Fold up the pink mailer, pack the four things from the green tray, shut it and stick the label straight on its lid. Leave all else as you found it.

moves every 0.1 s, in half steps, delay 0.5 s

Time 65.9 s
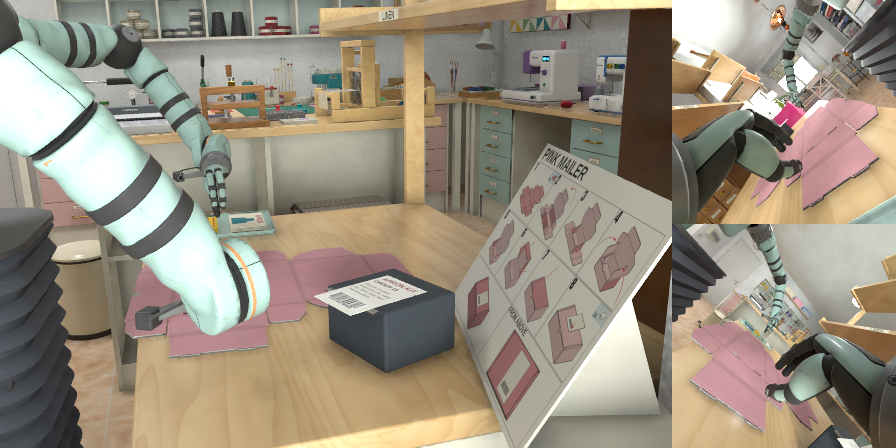C515 R463573433491579561490439578022t512522605i518556605m503556605e429497372 L440574553515579440480561576022t513478604i518443605m503443605e386496600

R494432501 L496432499
R492422500 L494422500
R491422498e482450486 L494420500500502498500e483446504
R491422498e483452488 L494422500e480448503
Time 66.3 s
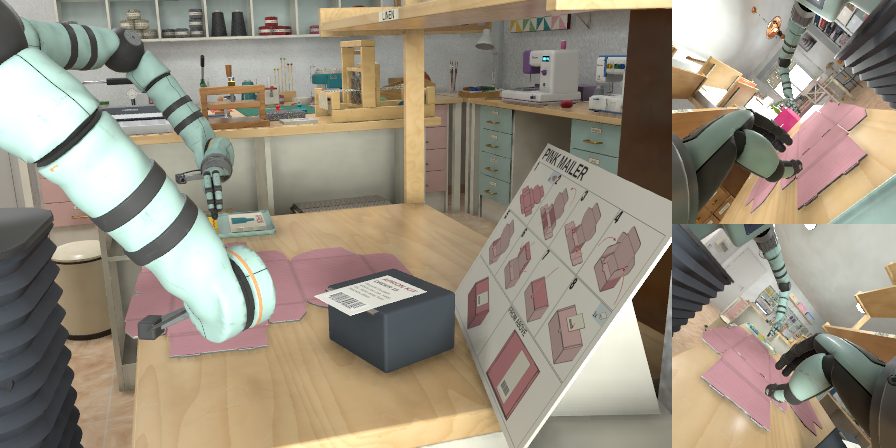C515 R462574433489579561487439578022t512522605i518556605m503556605e429498372 L438574554513579439484562577022t513478604i518443605m503443605e387498600

R494428500 L496428499e479460505
R496456501 L498456499e487482505
hold
R498498500
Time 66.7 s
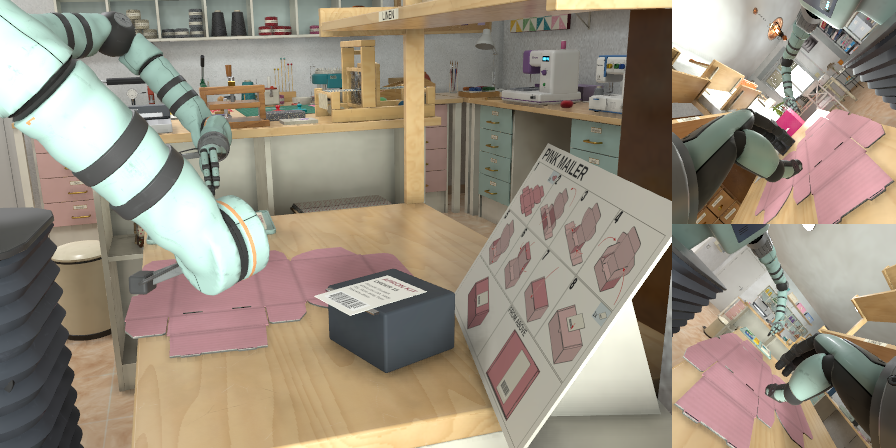C515 R461561433490579560487439578022t512522605i518556605m503556605e426490369 L438561554513579440484562577022t513478604i518443605m503443605e383489602

hold
hold
L501496496
L512498491500496494500
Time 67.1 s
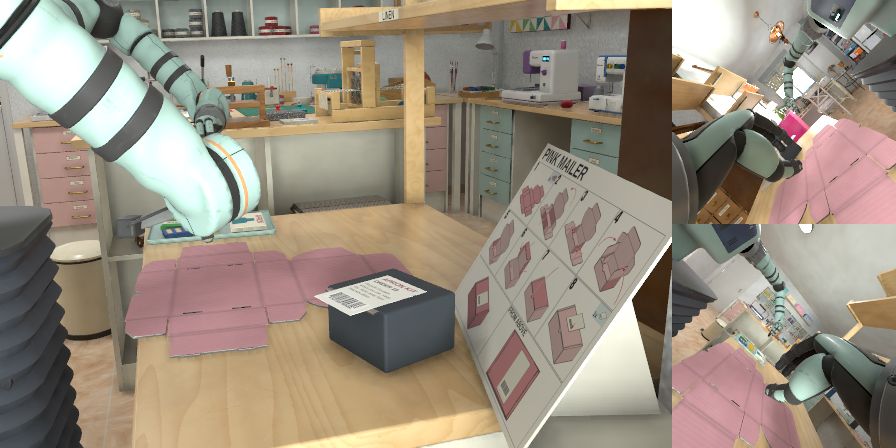C515 R460549433490579560487439578022t512522605i518556605m503556605e422481366 L437549554513579440484562577022t513478604i518443605m503443605e378480603

L531500484503492487500
L550500475503488481500
L564500468502482477500
L575498461504476474500e517530496
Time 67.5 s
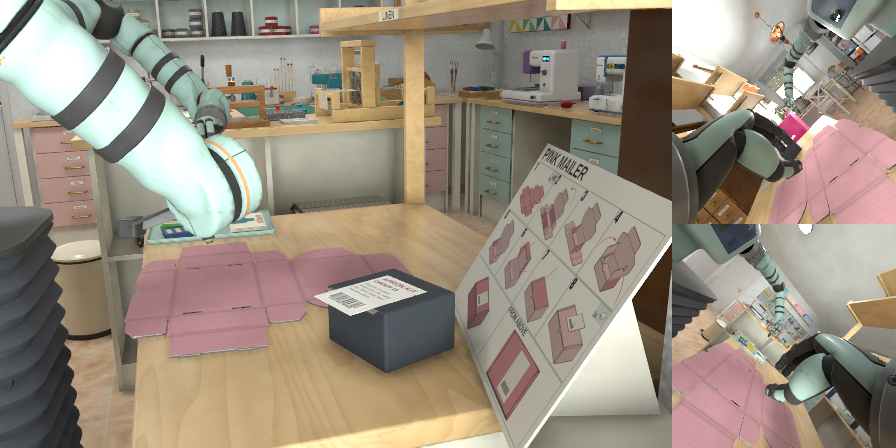C515 R460549433489579560487439578022t512522605i518556605m503556605e422481366 L438549553513579439484562577022t513478604i518443605m503443605e378480603

L584496458506470474500e517536496
L591496461506464476500e523544492
L592498463507458480500e524550490
L584502467508456490500e522556488
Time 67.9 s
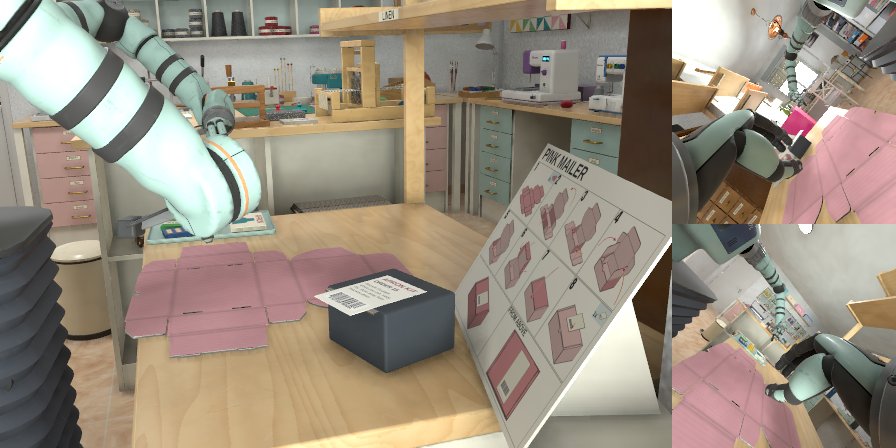C515 R460549433490579560487439578022t512522605i518556605m503556605e422481366 L447550549525577442486562577022t513478604i518443605m503443605e380482602

L571508472510456500500
L556516478511458510500
L534526481510464522500
L511530485508472533500e501582485
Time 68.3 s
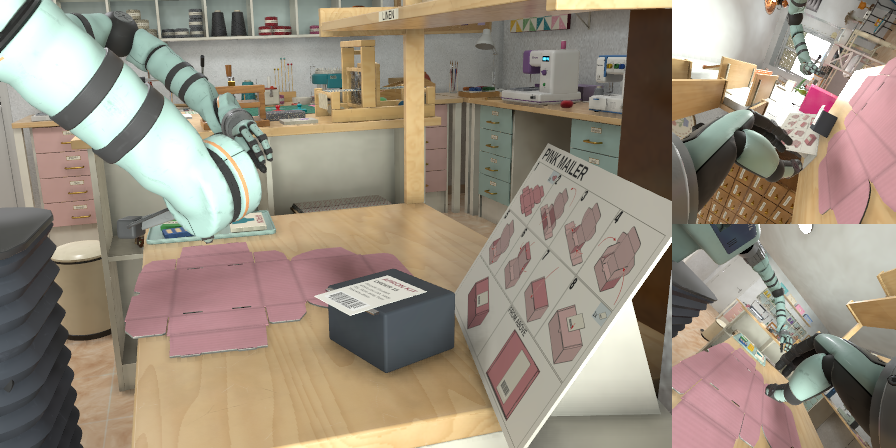C515 R460549433490579560487439578022t512522605i518556605m503556605e421481365 L468550541551573455479562576022t513478604i518443605m503443605e385489600

L490528492504482540500e490588486
L469522499498494544500e484588483
L451514504494508543500e477582483
L436504508489522540500e473578482
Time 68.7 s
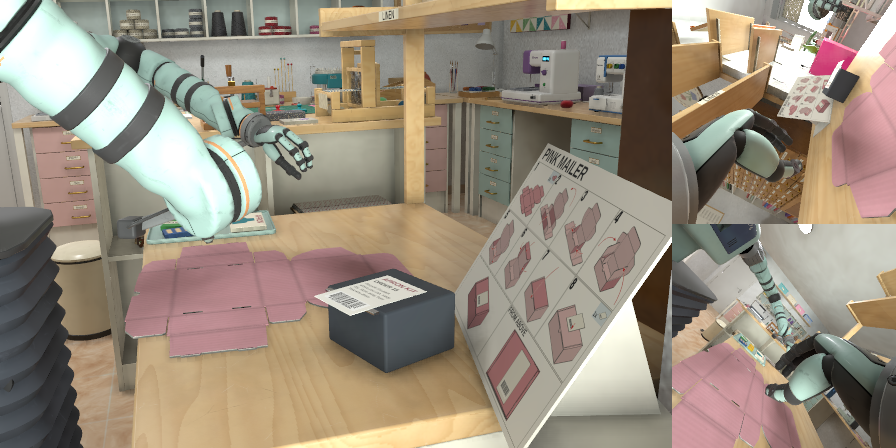C515 R460549433489579560487439578022t512522605i518556605m503556605e422481366 L483554536558578477454555570022t513478604i518443605m503443605e389502598

L427494512483530531500e467574482
R498496500 L420484520478536520500e462568481
L419478530475540508500e460560481
L419476539472540497500e458554482
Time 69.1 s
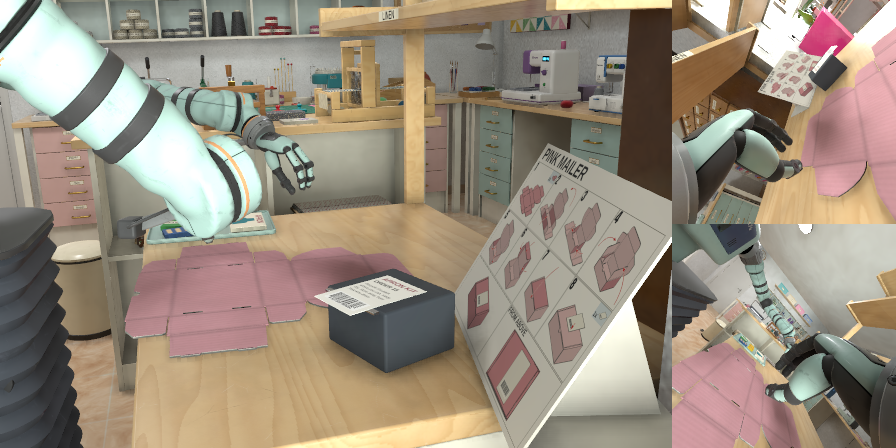C515 R460549433490579561487439578022t512522605i518556605m503556605e421481365 L479560534533593483433536565022t513478604i518443605m503443605e387519595

L424478544474536488500e460548481
L432482548479532483500e465540482
L439488546481526482500e469532485
L450492541485520481500e474524488
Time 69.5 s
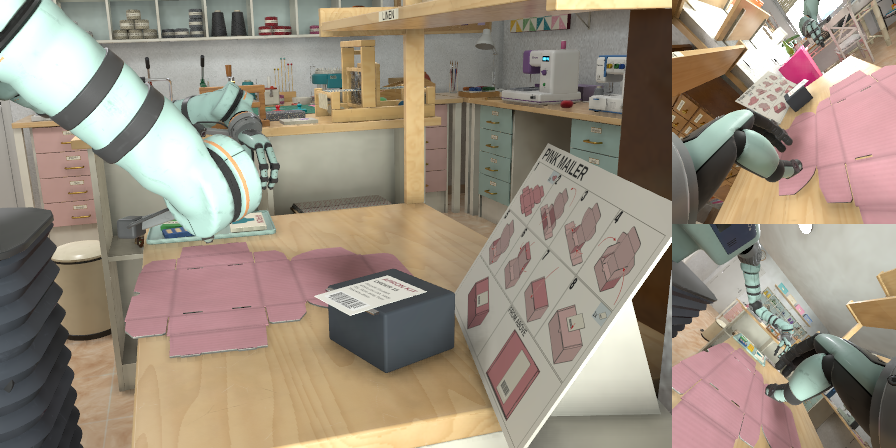C515 R460549433490579561487439578022t512522605i518556605m503556605e421481365 L462559537508593465444533576022t513478604i518443605m503443605e379536592

L461494534489514482500e479516491
L471496524493510487500e486510493
L483496513496506493500e495506495
L493496504
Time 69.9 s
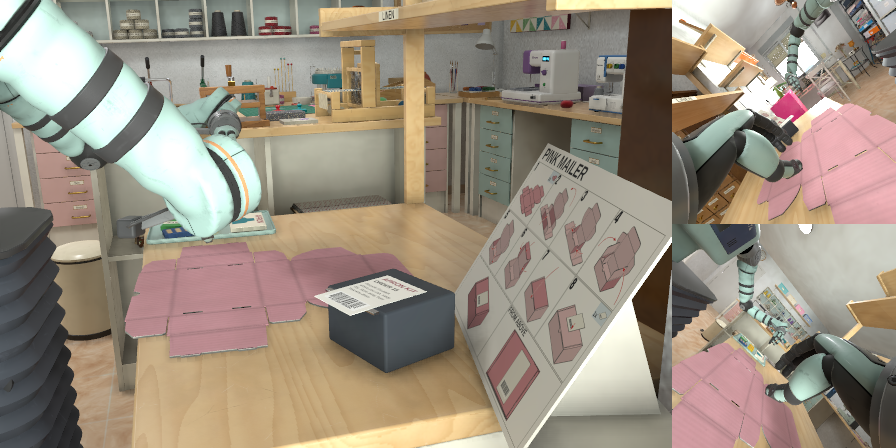C515 R460549433490579561487439578022t512522605i518556605m503556605e422481366 L445554547507585447469552579022t513478604i518443605m503443605e369547588

hold
hold
hold
R501498504501500498500
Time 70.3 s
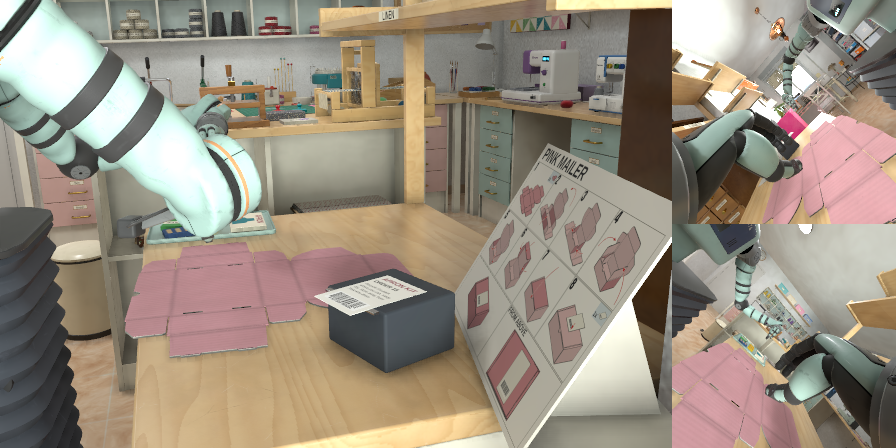C515 R460549433490579561487439578022t512522605i518556605m503556605e422481366 L438553554512579440483561577022t513478604i518443605m503443605e363551586

R511498512502504493500
R524498521503510487500
R539498534505514478500
R552498545505520472500
R566498552505526470500e512530507
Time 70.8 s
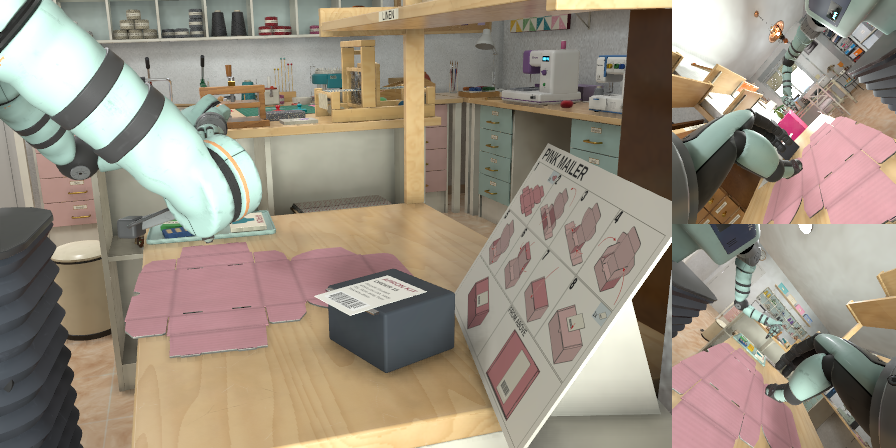C515 R460549433489579561487439578022t512522605i518556605m503556605e422481366 L437553554512579440484562577022t513478604i518443605m503443605e362551586

R577494553502532468500e515538509
R583494552501538469500e515542511
R588496546499544471500
R585498537495550479500
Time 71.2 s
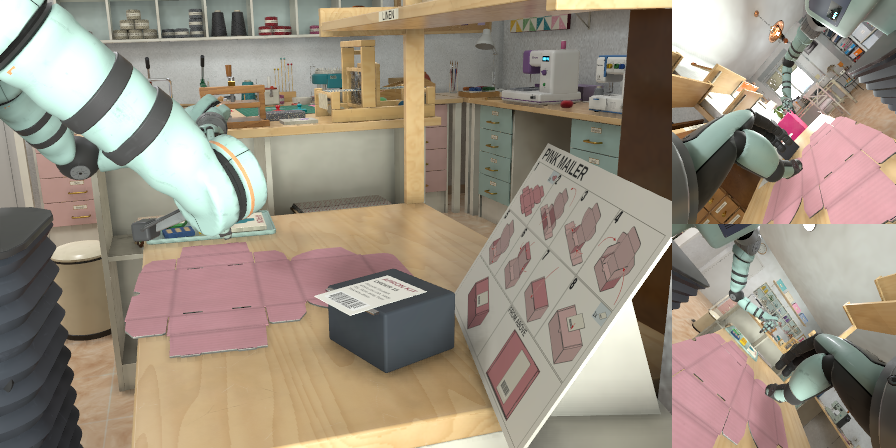C515 R466549438501578563486438577022t512522605i518556605m503556605e423483367 L437553554512579440484562577022t513478604i518443605m503443605e362551586

R578506524489552488500
R564518511484548500500 L498498499
R543528500478542512500
R519536495478534526500e494576508
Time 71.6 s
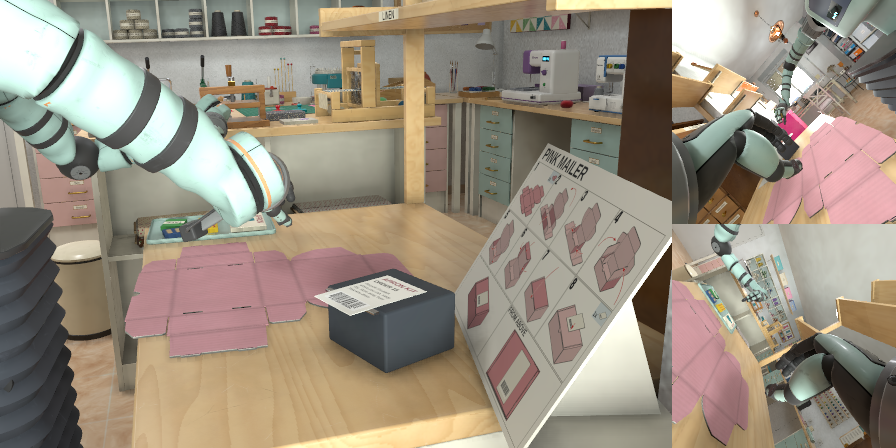C515 R484549449532573561489439579022t512522605i518556605m503556605e426490369 L437553554512579440484562577022t513478604i518443605m503443605e363551586

R493538498482524537500e488584511
R464534503489508546500e483586513
R443524504496494550500e479580514
R426512502504480549500e474578513
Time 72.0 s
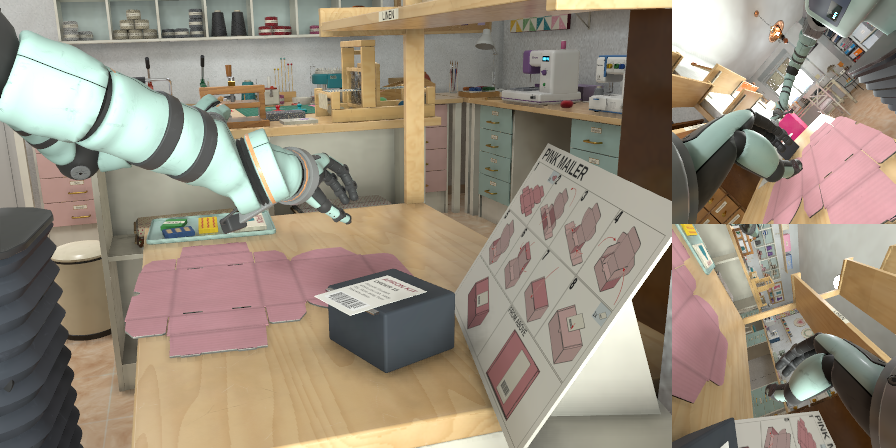C515 R503552455556573538514446583022t512522605i518556605m503556605e429501372 L437553554512579440484562577022t513478604i518443605m503443605e362551586

R418498494511468543500e470574512
R416486484517460535500e466568511
R419476473524458523500e461562510
R424470461528458514500e459558510
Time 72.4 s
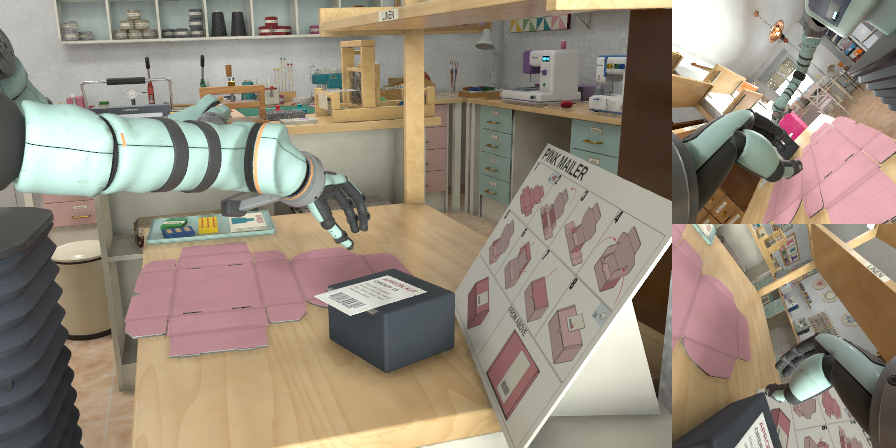C515 R501561454539590519540465585022t512522605i518556605m503556605e426518374 L437553554512579440484562577022t513478604i518443605m503443605e362551586

R433472453530460503500e461550510
R442476448530464495500e463542507
R452480448527470491500e469534508
R461486452522478490500e473528507
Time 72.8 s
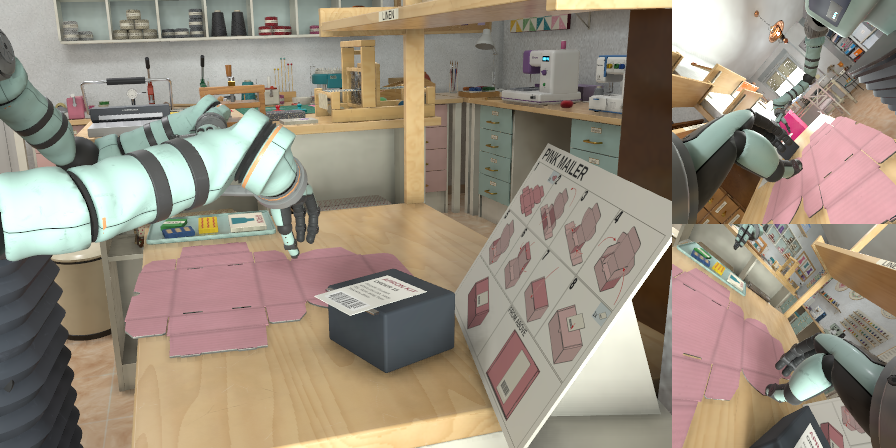C515 R483562453503596529530471591022t512522605i518556605m503556605e419534375 L437553554512579440484562577022t513478604i518443605m503443605e362552586

R467490459518484489500e477520506
R476492469514488490500e484514504
R485494483509492494500e495508503
R494498493503496497500
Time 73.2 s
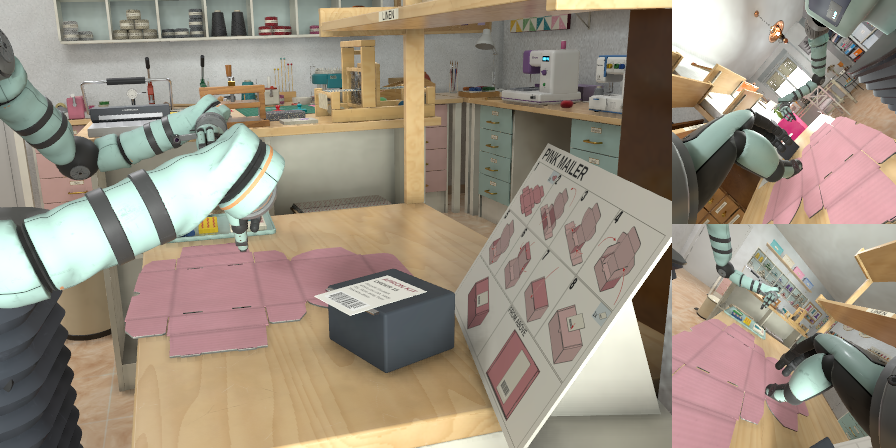C515 R468556443489587548504452587022t512522605i518556605m503556605e409545376 L437553554512579440484562577022t513478604i518443605m503443605e362551586

hold
R498496500
hold
hold
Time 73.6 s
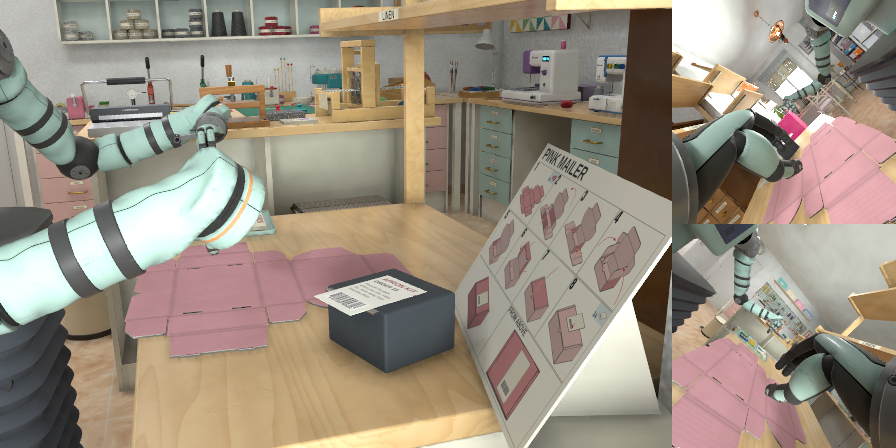C515 R461553434490580560489439579022t512522605i518556605m503556605e402551377 L437553554512579440484562577022t513478604i518443605m503443605e363551586

R498514500 L498514500
R498542500 L498540500
R498558500 L498556499
R498560500 L498560499
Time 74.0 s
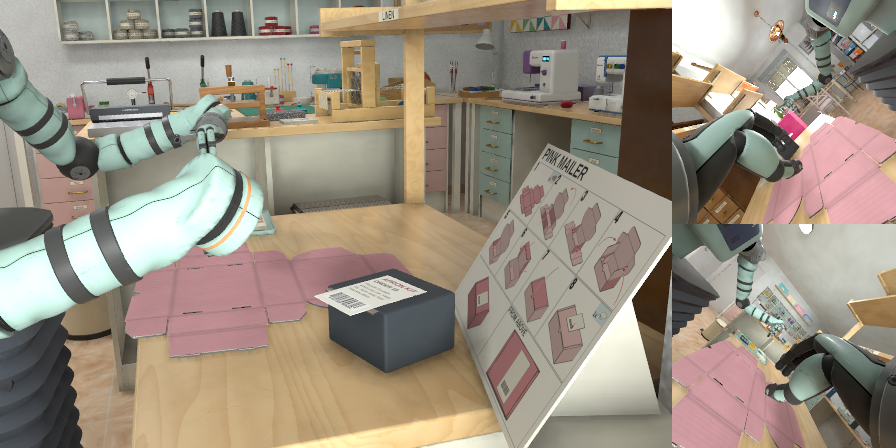C515 R460553433490579561487438578022t512522605i518556605m503556605e402551377 L438553554512579440484562577022t513478604i518443605m503443605e363551586

R498560500 L498560500
R498558499 L498560500
R498542499 L498544499
R498516499
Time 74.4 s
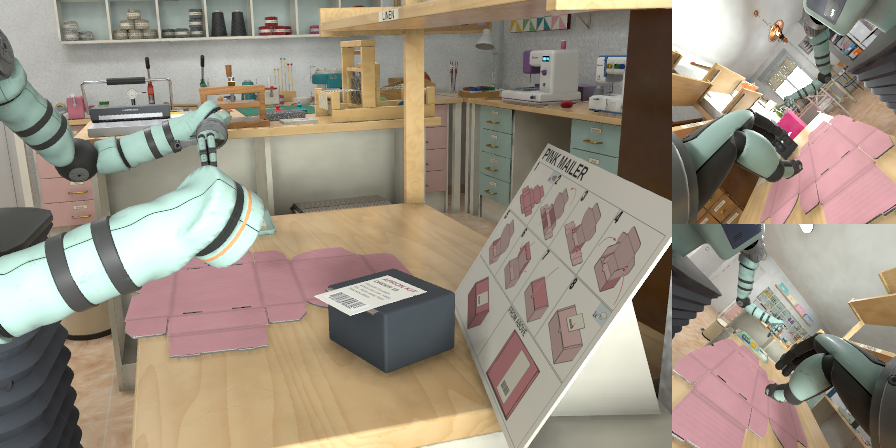C515 R460558433489579561487438578022t512522605i518556605m503556605e401553378 L437558554512579439484562577022t513478604i518443605m503443605e362553584

hold
R498496500
L498498500
R499514502 L500514498
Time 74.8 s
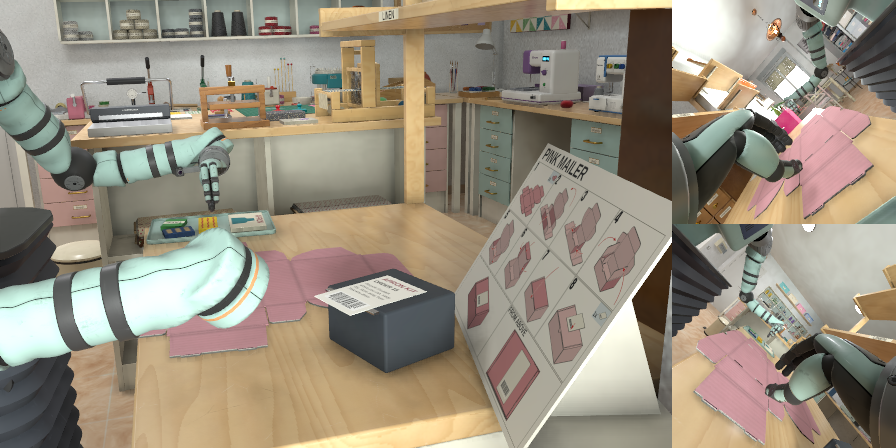C515 R460572433489578561487438577022t512522605i518556605m503556605e399556382 L437572554512578439484562577022t513478604i518443605m503443605e362557580

R498540507 L498540492
R496548507 L498548492
R495540505 L500540494
R497530503e503508520 L499530496
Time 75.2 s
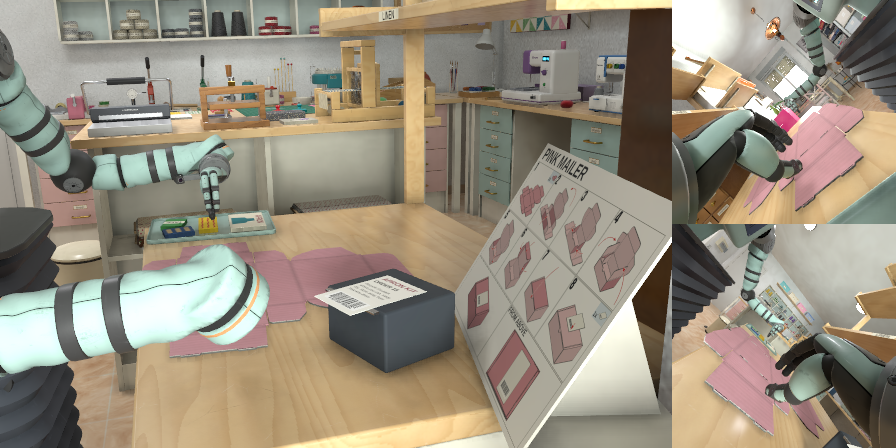C515 R460574433489579561487438578022t512522605i518556605m503556605e399557382 L437574554512579440484562577022t513478604i518443605m503443605e362557579

R498522500 L498522499
R498512500 L498512499
R498506500t500499500 L498504499
Lt500503501
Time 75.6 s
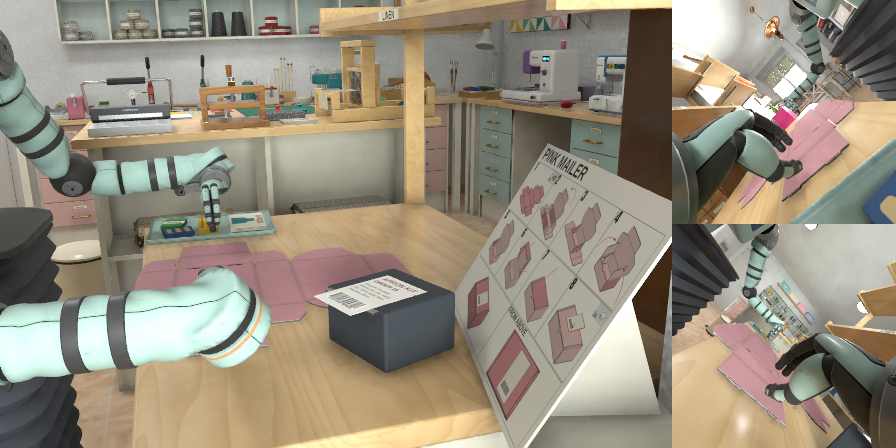C515 R460582434489579561487438577022t512522605i518556605m503556605e399558385 L437582552512579439484562577022t513478604i518443605m503443605e362559577

Rt500496501
Rt500495501 Lt500505502
R497498505t500494501 L499500496
R496498509t500493501 L500498492t500506502e503506489
